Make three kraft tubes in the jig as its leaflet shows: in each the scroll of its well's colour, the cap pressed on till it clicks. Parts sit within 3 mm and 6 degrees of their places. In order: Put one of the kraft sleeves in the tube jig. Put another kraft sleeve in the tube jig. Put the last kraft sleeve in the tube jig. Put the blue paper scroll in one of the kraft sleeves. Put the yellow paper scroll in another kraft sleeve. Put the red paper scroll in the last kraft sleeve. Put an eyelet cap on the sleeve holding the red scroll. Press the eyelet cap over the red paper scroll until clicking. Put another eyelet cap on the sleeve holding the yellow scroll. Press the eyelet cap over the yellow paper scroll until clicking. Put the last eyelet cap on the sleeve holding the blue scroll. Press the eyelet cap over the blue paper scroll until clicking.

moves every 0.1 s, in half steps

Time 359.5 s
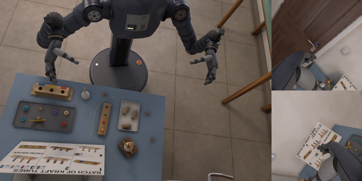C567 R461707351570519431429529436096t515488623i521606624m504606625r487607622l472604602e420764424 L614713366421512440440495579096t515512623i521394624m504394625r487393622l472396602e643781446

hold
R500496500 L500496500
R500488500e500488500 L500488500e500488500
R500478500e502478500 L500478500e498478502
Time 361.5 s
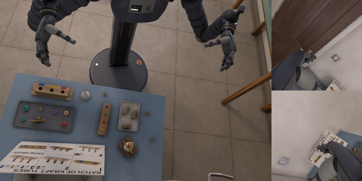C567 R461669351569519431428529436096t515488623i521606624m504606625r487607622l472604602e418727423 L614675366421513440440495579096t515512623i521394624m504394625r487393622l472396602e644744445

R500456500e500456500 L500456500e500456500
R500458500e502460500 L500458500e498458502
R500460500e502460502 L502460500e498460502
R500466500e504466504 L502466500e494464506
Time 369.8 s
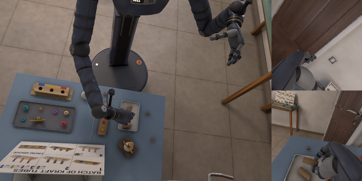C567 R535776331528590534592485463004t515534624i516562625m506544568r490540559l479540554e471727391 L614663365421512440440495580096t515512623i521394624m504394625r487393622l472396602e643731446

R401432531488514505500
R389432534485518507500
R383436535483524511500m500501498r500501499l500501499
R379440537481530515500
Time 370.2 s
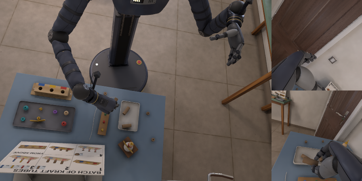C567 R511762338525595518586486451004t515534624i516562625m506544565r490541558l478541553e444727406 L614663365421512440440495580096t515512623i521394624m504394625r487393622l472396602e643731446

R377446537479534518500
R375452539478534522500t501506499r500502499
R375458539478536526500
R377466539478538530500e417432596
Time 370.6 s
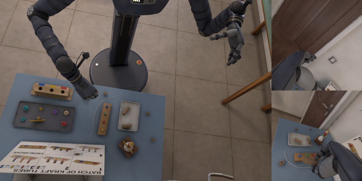C567 R484753346510599497573491432005t515534624i516562625m506545564r490543557l478541552e420716426 L614663366421512440440495580096t515512623i521394624m504394625r487393622l472396602e643731446

R381476539477538534500e437438594
R383484537477536538500e459452591
R385494533477534542500e483478589
R385506531479534545500e505506591
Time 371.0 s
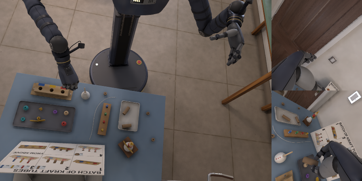C567 R459750353480596482555496417004t515534624i516562625m506545564r490543557l478541552e411706446 L614663366421512440440495580096t515512623i521394624m504394625r487393622l472396602e643731446

R383522531480532547500
R383536533480530549500
R385558531482526549500
R391576532482522547500
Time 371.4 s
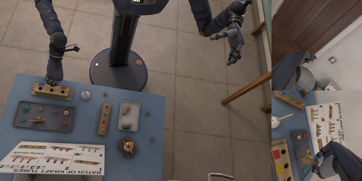C567 R434758360446581477538499408004t515534624i516562625m506545564r490543557l478541552e418712464 L614663366421512440440495580096t515512623i521394624m504394625r487393622l472396602e643731446

R412582525487516539500
R436576521492510527500
R461562513497506518500
R475548508499504512500
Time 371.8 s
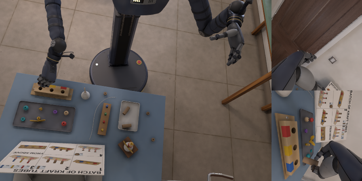C567 R421772363431568477532500405004t515534624i516562625m506545564r490543557l478541552e429721474 L614663366421513440440495580096t515512623i521394624m504394625r487393622l472396602e643731446

R486528505
R494512504
hold
hold
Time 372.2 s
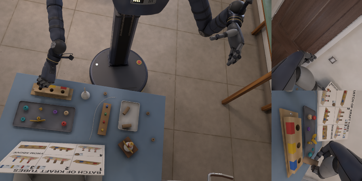C567 R420774364429567477531500405004t515534624i516562625m506545564r490543557l478541552e432723474 L614663366421512440440495579096t515512623i521394624m504394625r487393622l472396602e643731446

R488508497498502500500
R476516494496502500500
R478518496496500500500
R488516497t501507498i500495499
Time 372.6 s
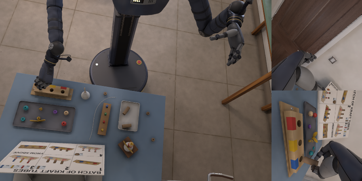C567 R416777363429567476531498405004t515534624i516562625m506545564r490543557l478541552e432723474 L614663365421512440440495580096t515512623i521394624m504394625r487393622l472396602e643731446

R496514500
R500512500
R500508500500500502500
R500506500498500504500
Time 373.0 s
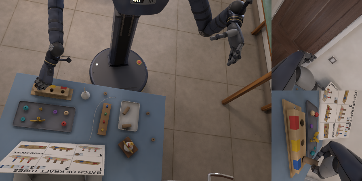C567 R416779363429566476531498405004t515534624i515563625m506545564r490543557l478541552e434725474 L614663366421512440440495579096t515512623i521394624m504394625r487393622l472396602e643731446

R500506500497500508500
R502508502495500512500
R508512503493500519500
R512514505492500523500
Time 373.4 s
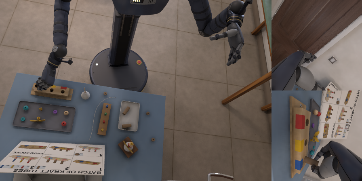C567 R416781363422557473531498405004t515534624i515563625m506545564r490543557l478541552e442730475 L614663366421513440440495579096t515512623i521394624m504394625r487393622l472396602e643731446

R512516505492502523500e572536507
R510516503493500519500e564528503
R506518502e544518499
R502514500500500504500
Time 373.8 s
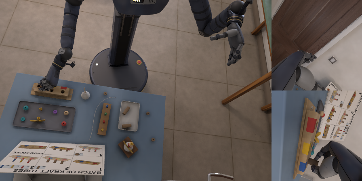C567 R418784364416547471531498405004t515534624i515563625m506545564r490543557l478541552e454736476 L614663366421512440440495579096t515512623i521394624m504394625r487393622l472396602e643731446

R500508500
hold
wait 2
Rt500503499i500497499
R500502500t500499500i500499500
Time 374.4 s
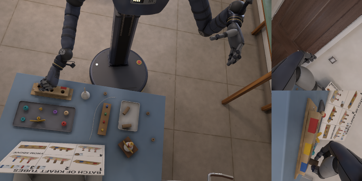C567 R418785364416546472531498405005t515534624i515563625m506545564r490543557l478541552e456736476 L614663366421512440440495579096t515512623i521394624m504394625r487393622l472396602e642731446

Rt500498500i500502500
R500500500t500497500i500503500
R500496500t500497500i500504500
R500492500t500492500i500506500m500500502r500500502l500500502
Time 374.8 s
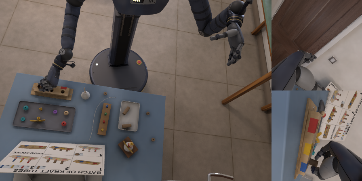C567 R418785364416546472531498405010t515530624i515567625m506545564r490543557l478541552e456736476 L614663366421512440440495579096t515512623i521394624m504394625r487393622l472396602e643731446

R500482500i500504500m500498504r500498503l500499504
R502468500500500498500t500494500m500499507r500499503
R517452493505498492500m500499507r500497504l501498504
R537444485511496487500r500498504
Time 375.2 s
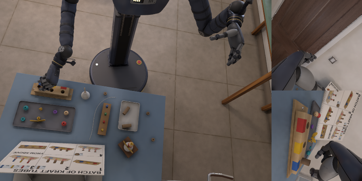C567 R421777363418550472532499405018t515524624i515570625m506543572r490540562l478539557e450733477 L614663366421512440440495580096t515512623i521394624m504394625r487393622l472396602e642731446

R570444473522494476500l501499503
R599448463531490466500m500501502r500500502
R618456457535488463500r500500502
R622464455537488461500
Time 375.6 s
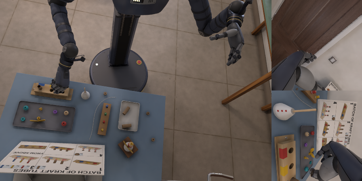C567 R442768355435573480540511409018t515523624i515570625m506544574r490539565l479539559e435730463 L614663366421512440439495579096t515512623i521394624m504394625r487393622l472396602e642731446

R620472455537488459500r500501501
R620478455537488457500r500501501
R620484453537488457500
R618488451537488457500
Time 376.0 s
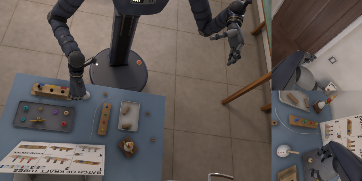C567 R468764346461592498553521418018t515523624i515570625m506544574r490540566l479539559e438734438 L614663366421513440439495579096t515512623i521394624m504394625r487393622l472396602e643731446

R618494453537490457500
R620500453535490457500
R622508453535488457500
R622514455535488459500e591502413
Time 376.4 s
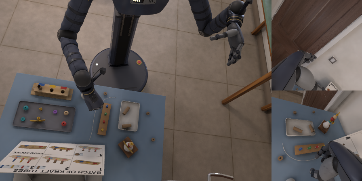C567 R495765337490597522566523429018t515523624i515570625m506544574r490540566l479539559e452736415 L614663366421513440439495579096t515512623i521394624m504394625r487393622l472396602e643731446

R620524457535490459500
R619534461533490460500
R611546466531490464500
R602558472526490468500e567468437
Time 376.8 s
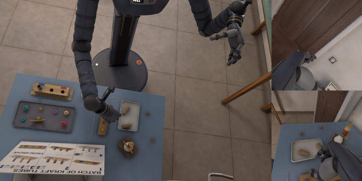C567 R520773330513588545578519440018t515523624i515570625m506544574r490540566l479539559e471733399 L614663365421513440439495579096t515512623i521394624m504394625r487393622l472396602e643731446

R582570482522494474500e556468448
R559576492515498481500e551472460
R537570509507498488500
R519554519
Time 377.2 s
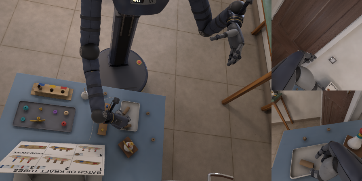C567 R532787330522581555582515445018t515523624i515570625m506544574r490540566l479539559e482727389 L614663365421513440439495579096t515512623i521394624m504394625r487393622l472396602e643731446

R508538523
R505528518500502500500
R503516510
hold
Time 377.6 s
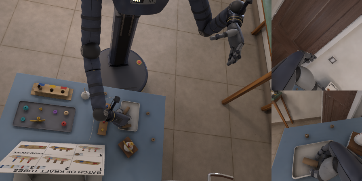C567 R534792333522581555582515444018t515523624i515570625m506544574r490540566l479539559e483729392 L614663366421512440440495579096t515512623i521394624m504394625r487393622l472396602e643731446

hold
Ri499501500
Rt500502500i499500500
Rt500505500i499497500
R498502500
Rt500504500i500496500
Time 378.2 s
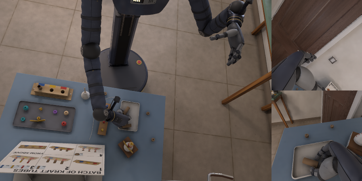C567 R534792333522581554581515444013t515528624i515567625m506544574r490540566l479539559e483729392 L614663366421512440440495579096t515512623i521394624m504394625r487393622l472396602e643731446

Rt500504500i500496500
Rt500504500i500496500
Ri500496500
Rt500504500i500496500
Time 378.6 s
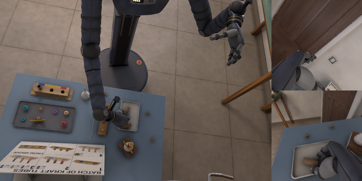C567 R534792333522581554581515444007t515531624i515563625m506544574r490540566l479539559e483729392 L614663366421512440440495579096t515512623i521394624m504394625r487393622l472396602e643731446

Rt500504500i501496500
Rt500502499i500498499
R500500500t500506498i501494498m500500497r500500497l500501498
R500488500t500504499i500497499
R500470500i500497499m500500497l500500497
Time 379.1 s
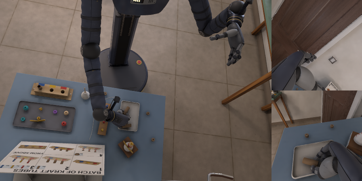C567 R534791333522581555581515444005t515532624i515562625m506544572r490540564l479540558e483729392 L614663365421512440440495580096t515512623i521394624m504394625r487393622l472396602e643731446

R494452504496502502500m500500497r500500497l500500498
R485438507494502506500m500500497l500500498
R467420514489506513500r499501498e440516530
R448406520485508519500t501505498i501496499e419512534
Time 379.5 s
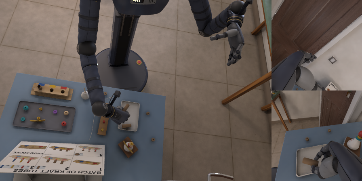C567 R530778334519585549579516441006t515532625i515562625m507544569r490541561l478540555e475733398 L614663365421512440440495580096t515512623i521394624m504394625r487393622l472396602e643731446

R434404529480510523500t501506498i501495499m500500499r500501499l501501499e415510538
R423408534476512526500m500500498r500501499
R413416538474514530500t501506498i501493498r500501498l500501498
R405426539472514532500m500500497r500501498
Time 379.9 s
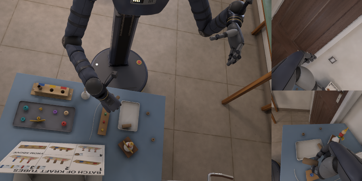C567 R514759341505595532570519431005t515533624i516562625m507544567r490542560l479541554e457734406 L614663366421512440440495580096t515512623i521394624m504394625r487393622l472396602e643731446

R399438538469516534500l500500498
R397448540467516536500i500494499r500500499
R393462540467518538500r500500499e423480560
R393476542467518538500e426478573
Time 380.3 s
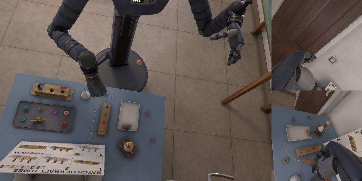C567 R491748349483598509556517419005t515533624i515562625m507544565r490542558l478541552e440730418 L614663366421512440440495580096t515512623i521394624m504394625r487393622l472396602e643731446

R391492542467518538500
R387506542467516538500e438474606
R389526542469516538500e451474621
R393546540471516534500e462470628
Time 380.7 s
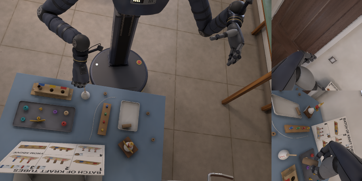C567 R467749357457590490541509409005t515533624i515562625m507544565r490542558l478541552e426725440 L614663366421512440440495580096t515512623i521394624m504394625r487393622l472396602e643731446

R401568535474512530500e481474621
R411586531478510526500e500484608
R432586525485508519500e514496581
R453576516491506511500
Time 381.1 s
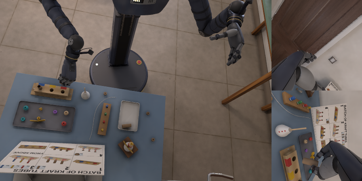C567 R448764364441579481533501406005t516533624i515562625m507544565r490542558l478541552e425721463 L614663366421512440440495580096t515512623i521394624m504394625r487393622l472396602e643731446

R469562510493504508500t500505499
R481546507t500503500i501497499
R492528505m500500502r500500501l500500501
R496512502500500502500r500499502l500500502
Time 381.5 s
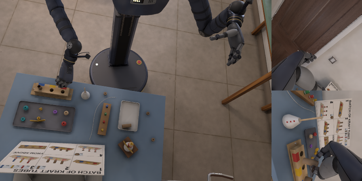C567 R444774365438576480531500405006t515532624i516562625m507544565r490542558l478541552e428723468 L614663366421512440440495580096t515512623i521394624m504394625r487393622l472396602e643731446

Rm500500502
Rt500505499i500496499
hold
R488500497
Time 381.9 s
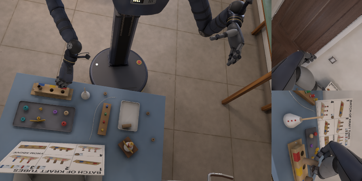C567 R443774365438576480531500405005t515533624i516562625m507544567r490541560l478541554e429723468 L614663366421512440440495579096t515512623i521394624m504394625r487393622l472396602e643731446

R473502492498500498500
R461504487496500498500
R455506485496502500500
R459506487496502500500
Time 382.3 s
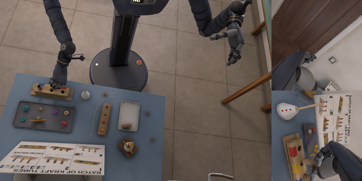C567 R435775362438576478530497405005t515533624i515562625m507544567r490541560l478541554e426720467 L614663366421512440440495580096t515512623i521394624m504394625r487393622l472396602e643731446

R465504491
R476506494
R488512497
R496514498
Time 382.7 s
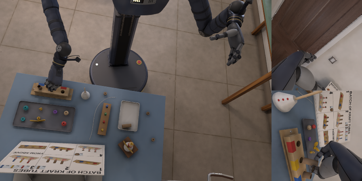C567 R430777361438576478530497405005t515533624i515562625m507544567r490541560l478541554e425719467 L614663366421512440440495580096t515512623i521394624m504394625r487393622l472396602e643731446

R500512500
R500508500
R498506500498500502500
R500506500497500508500
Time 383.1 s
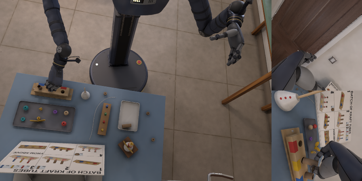C567 R430779361437575477530496405005t515533624i515562625m507544567r490541560l478541554e426721467 L614663366421512440440495579096t515512623i521394624m504394625r487393622l472396602e643731446

R502508502497500512500
R508510503495500518500
R512514503492500521500
R512516505490500523500t501504499m500500501r500500501l501499501
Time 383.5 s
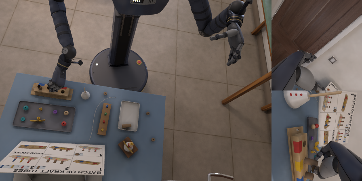C567 R431781361428565474531496405005t515533624i515562625m507544567r490541560l478541554e433726469 L614663366421513440440495579096t515512623i521394624m504394625r487393622l472396602e643731446

R512516505492500521500
R510516503495500514500
R504514500
R500510500e498498496
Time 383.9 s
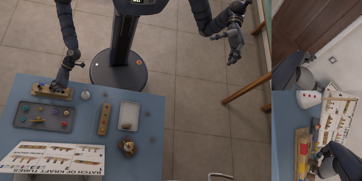C567 R433784362423558473531496405005t515533625i515562625m507544568r490541561l479540555e441731471 L614663366421512440440495579096t515512623i521394624m504394625r487393622l472396602e643731446

Re492496495
hold
hold
R500500500
R500502500t500502500i500498500
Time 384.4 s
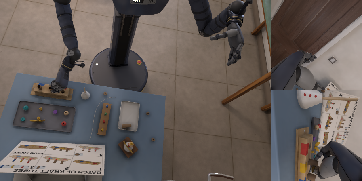C567 R433784362423558472531496405005t515533625i515562625m507544568r490541561l479540555e440730470 L614663366421512440440495579096t515512623i521394624m504394625r487393622l472396602e643731446

Rt500499500i500501500
Rt500498500i500502500
R500498500t500497500i500503500
R500494500t500496500i500504500
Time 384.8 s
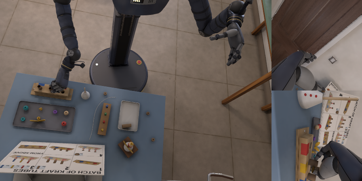C567 R433784362423558472531496405008t515531625i515564626m507544568r490541561l479540555e440730470 L614663366421512440440495579096t515512623i521394624m504394625r487393622l472396602e643731446

R500480500t500492500i500506500m500500502r500500502l500500502
R502466500t500494500m500499503r500499503
R515452493503500492500m500499504
R535444483503500482500r500500502l500500502
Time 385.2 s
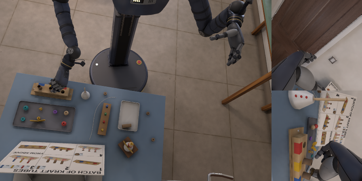C567 R434778361424559473531496405017t515524625i516570626m507543571r490540563l479540557e437729470 L614663366421512440440495580096t515512623i521394624m504394625r487393622l472396602e643731446

R567440465504500468500m499500502r500500502
R592442451507500458500m499500502r500500502
R607452444510500451500l500500501
R611462442510500449500m500501502
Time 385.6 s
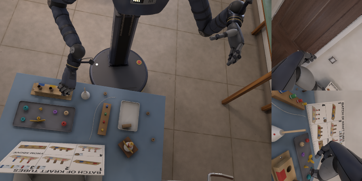C567 R452767352444579476529492405018t515523625i516570626m506543573r490540565l479540559e436732458 L614663366421512440439495579096t515512623i521394624m504394625r487393622l472396602e643731446

R613472442508500446500m500501501e537532415
R613480442508500446500l500499501
R613490440508500446500
R613496440510500447500
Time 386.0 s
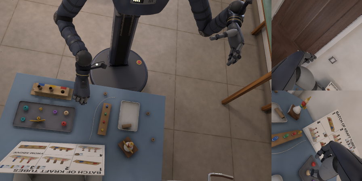C567 R478763340478596482524487404018t515523625i516570626m506544574r490540566l478539560e446739440 L614663366421513440439495579096t515512623i521394624m504394625r487393622l472396602e643731446

R613504440510500447500
R613514442508500448500
R611526444506502450500
R608536446508502450500
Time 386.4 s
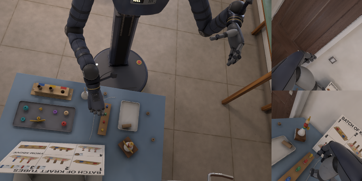C567 R503766327516598488519485403018t515523625i516570626m506544574r490540566l478539560e461743428 L614663365421513440439495579096t515512623i521394624m504394625r487393622l472396602e643731446

R604552450507500454500
R596566453505500458500e541498461
R577578464502502468500e523494466
R554580476502502478500e506490468
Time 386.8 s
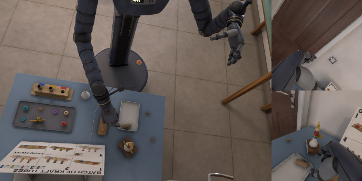C567 R525778317544590493514485402018t515523625i516570626m506544574r490540566l478539560e470743418 L614663365421513440439495579096t515512623i521394624m504394625r487393622l472396602e643731446

R535570489501502488500e504492478
R522554496e503494484
R518540499e503496488
R512528499e501496490
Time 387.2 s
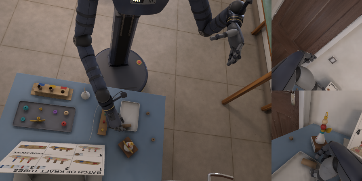C567 R532790315548587493513485402018t515523625i516570626m506544574r490540566l478539560e471741414 L614663366421512440439495579096t515512623i521394624m504394625r487393622l472396602e643731446

R504516500
hold
hold
hold
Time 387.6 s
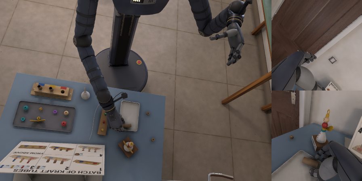C567 R532792315548587493513485402018t516524625i516570626m506544574r490540566l478539560e471741413 L614663366421512440440495579096t515512623i521394624m504394625r487393622l472396602e643731446

Rt499504500i500495500
Rt499505500
Rt499505500i500495500
Rt499505500
